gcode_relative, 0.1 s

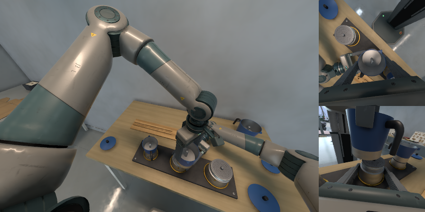R 421 -18 45, -75 57 -35, 60 80 0, 88. L 403 -34 187, 0 0 -100, -75 66 0, 99. Base. Camera 139 21 640, 75 21 -63, 26 -96 0

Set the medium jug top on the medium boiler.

T1 G91 G1 X0.0 Y0.4 Z0.0 A0.0 B0.0 C0.0 S78.3
T2 G91 G1 X0.0 Y0.0 Z0.0 A0.0 B0.0 C0.0 S89.7
